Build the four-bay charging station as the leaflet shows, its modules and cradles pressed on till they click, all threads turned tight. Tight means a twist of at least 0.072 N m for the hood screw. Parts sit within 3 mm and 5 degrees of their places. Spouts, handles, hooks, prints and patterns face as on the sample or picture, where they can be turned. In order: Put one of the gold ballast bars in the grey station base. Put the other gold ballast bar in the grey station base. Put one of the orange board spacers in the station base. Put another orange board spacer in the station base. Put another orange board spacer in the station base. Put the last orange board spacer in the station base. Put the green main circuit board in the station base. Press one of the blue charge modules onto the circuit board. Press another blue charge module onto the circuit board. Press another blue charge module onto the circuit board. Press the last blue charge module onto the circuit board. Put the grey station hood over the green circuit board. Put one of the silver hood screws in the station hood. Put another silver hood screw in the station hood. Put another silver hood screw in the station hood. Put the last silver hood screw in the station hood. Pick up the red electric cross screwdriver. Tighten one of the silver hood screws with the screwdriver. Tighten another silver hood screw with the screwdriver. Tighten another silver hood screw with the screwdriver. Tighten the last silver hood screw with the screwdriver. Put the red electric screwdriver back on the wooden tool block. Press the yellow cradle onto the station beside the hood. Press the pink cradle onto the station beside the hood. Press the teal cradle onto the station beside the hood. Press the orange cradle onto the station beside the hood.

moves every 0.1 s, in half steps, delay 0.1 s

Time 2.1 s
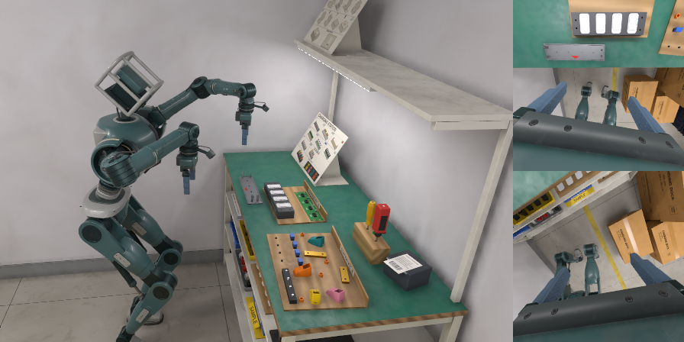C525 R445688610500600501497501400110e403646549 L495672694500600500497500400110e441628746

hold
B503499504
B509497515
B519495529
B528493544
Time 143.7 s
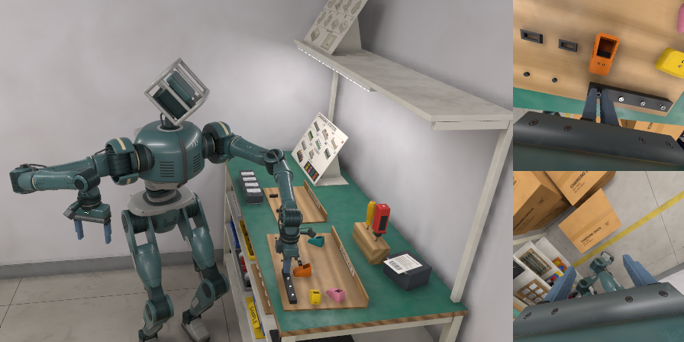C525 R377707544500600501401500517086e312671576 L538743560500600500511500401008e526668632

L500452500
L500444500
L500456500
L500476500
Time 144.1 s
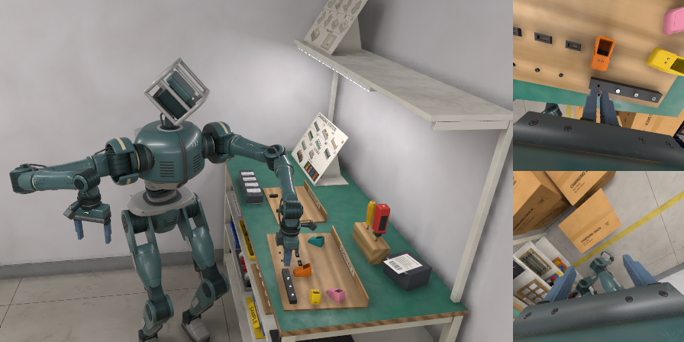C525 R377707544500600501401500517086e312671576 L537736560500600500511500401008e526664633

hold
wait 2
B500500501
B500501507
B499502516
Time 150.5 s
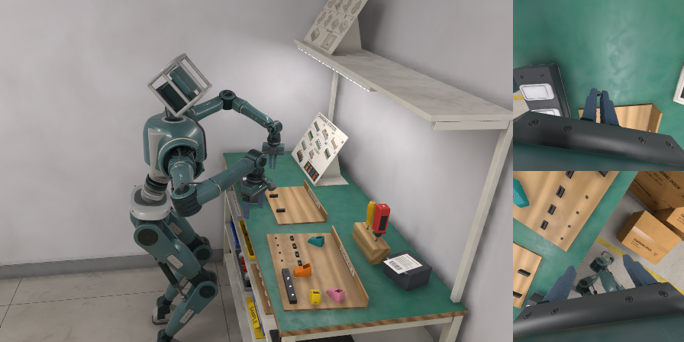C525 R506707600500600501446500416086e451671552 L527731754501600500600499491008e466653793

L387496504500472502500e432480546
L395498502500476502500
L411502502500482502500
L430506502500486502500
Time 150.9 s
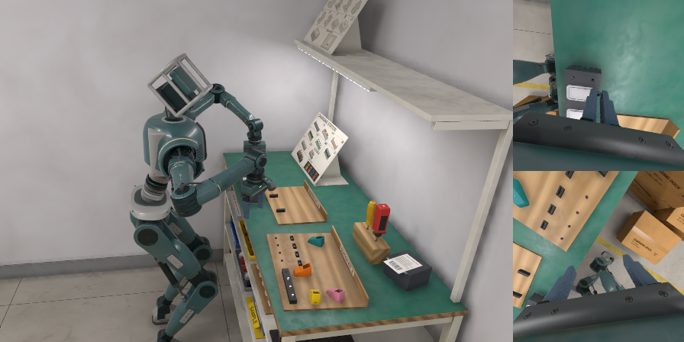C525 R506707600500600501446500416086e451671552 L504730755501600500599499510008e451649803

L454512502e471522522
L474516502500496502500e484526516
L488514502
hold
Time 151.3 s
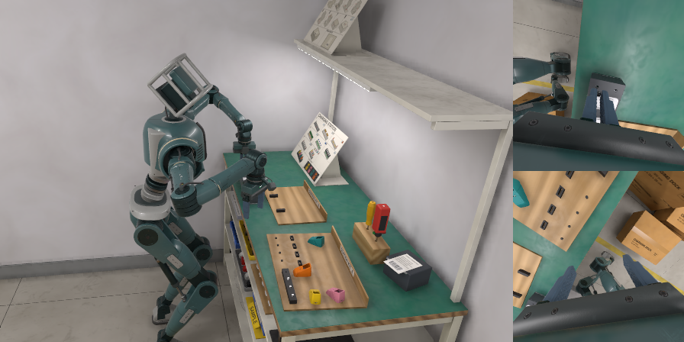C525 R506707600500600501446500416086e451671552 L493732755500600500599500517008e444653808

hold
hold
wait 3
L500500502
hold
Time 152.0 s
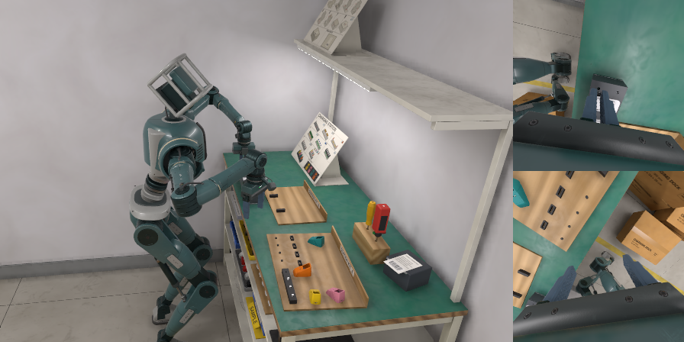C525 R506707600500600501446500416086e451671552 L492733755499600500598500517008e444653808

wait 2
L500502500
L500506500
L500512500
L500512500
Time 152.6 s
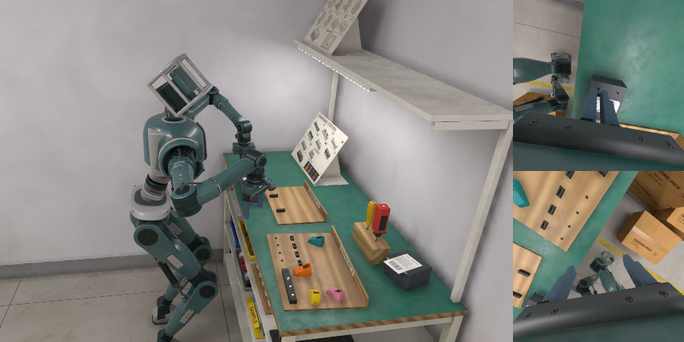C525 R506707600500600501446500416086e451671552 L492734755500600500598500517008e444654808

L500512500
L500512500
L500512500
L500512500
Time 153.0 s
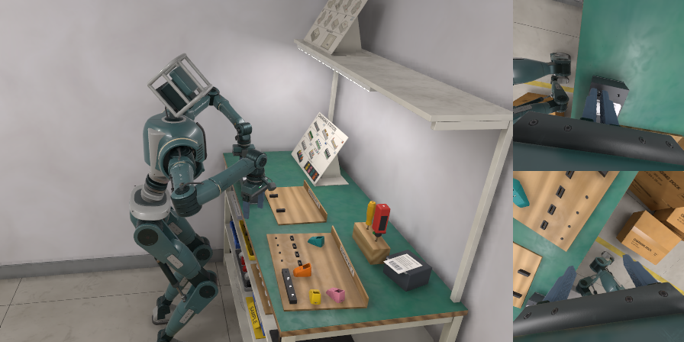C525 R506707600500600501446500416086e451671552 L492736755499600500598501517008e445655808

L500510500
L500506500
L500500500
hold
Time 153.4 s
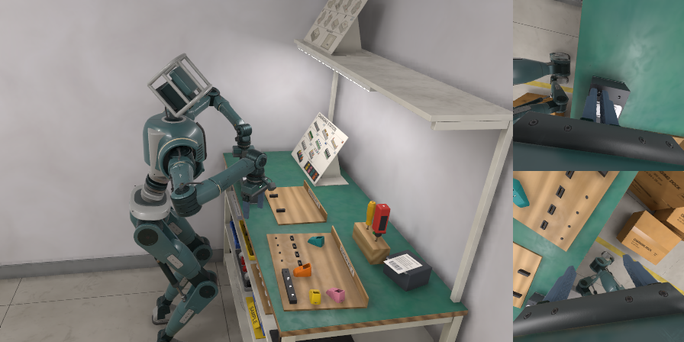C525 R506707600500600501446500416086e451671552 L492737755500600500598500517008e446655808

hold
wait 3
R511510478500506500500 L500500500500500500508
R526520456500514500460 L498496502
R539532432500524500460 L493476509
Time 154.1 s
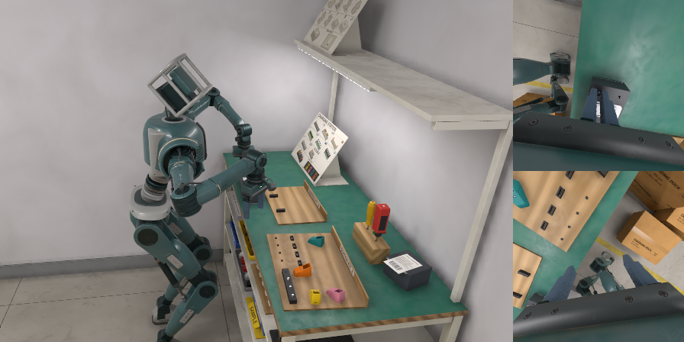C525 R506707599500600501446500416086e451671551 L492737755500600500598500517008e446655808

R545538419500530500460 L484452518
R550542408500538500460 L467432537
R553544404500542498460 L451426553
R553544404498546498468 L442426565
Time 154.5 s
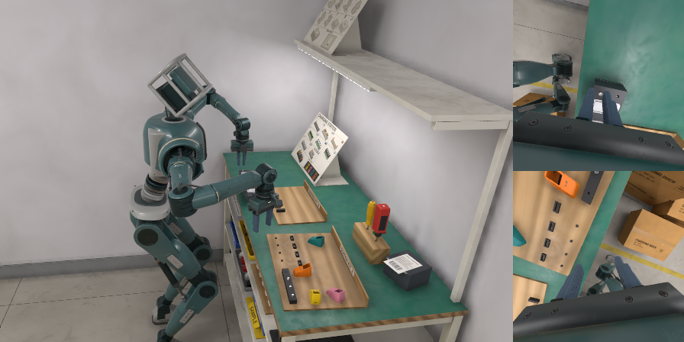C525 R516715582499600501428500430053e449672551 L489729759500600500598500518016e437654811

R553546404498548498500 L443430567500500500500
R555546403500548498500 L448438560
R555544403500546498500 L457450550
R554544408498542500500 L469462539
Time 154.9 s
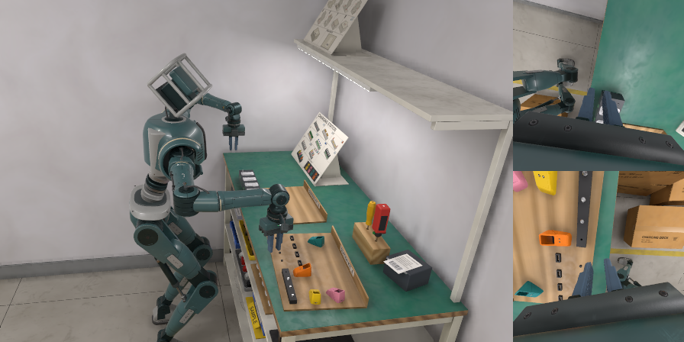C525 R527725562500600501409501458021e453671552 L478714772501600499598499518016e415659816

R549544416498536500500 L478474527
R541542430498528498500 L490486514
R533536445500520498500
R524532466500512498500 L500500500
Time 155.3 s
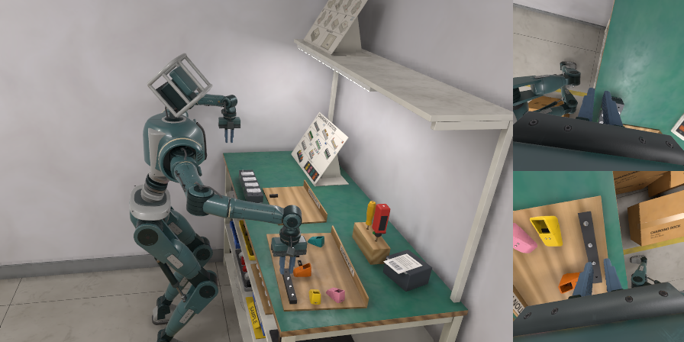C525 R537734544500600501401500483021e463672555 L473708778500600500598500518016e408663817

R514528482
R505516493
hold
hold
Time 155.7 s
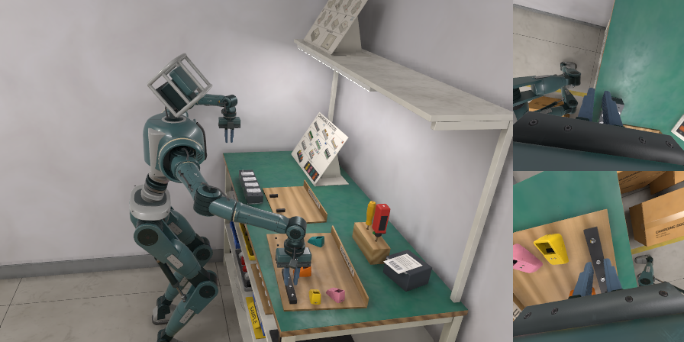C525 R540739539501600501401501488021e468673557 L473708778500600500598500518016e408663817

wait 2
R500508500
R500516502500502500500
R500518502e504496501
R500514500
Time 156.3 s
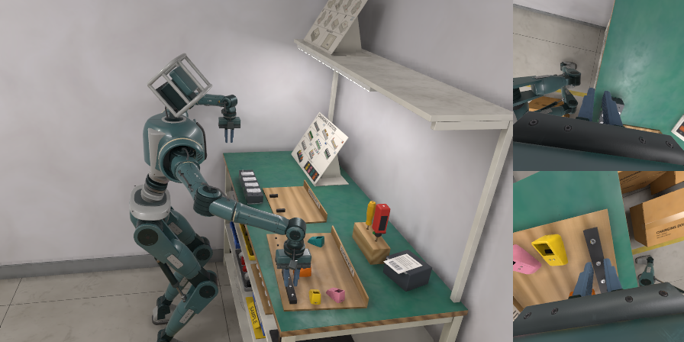C525 R540740539501600501401501488021e468673557 L473708778500600500598500518016e408663817

hold
hold
hold
R500500500500500500486
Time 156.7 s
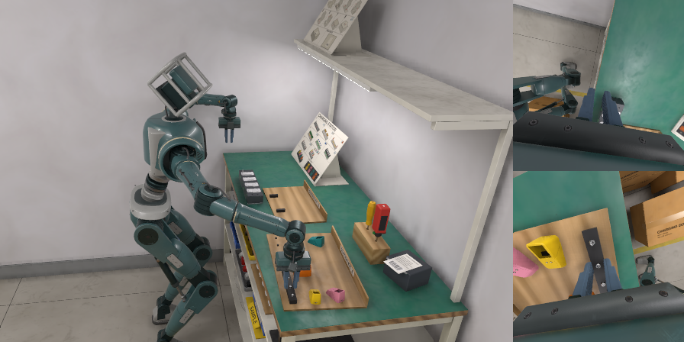C525 R540743539501600501401501489021e468673557 L473708778500600500598500518016e408662817

hold
R500500500
hold
hold
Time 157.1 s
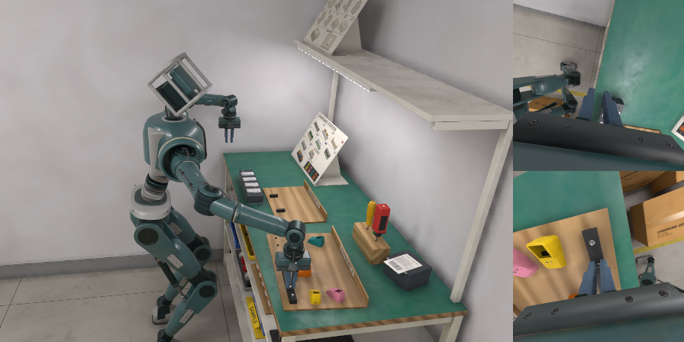C525 R540743539501600501401501489008e468673557 L473708778500600500598500518016e408662817

R500500500500500500497
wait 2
R500478500
R500458502
R496464517
R491486536
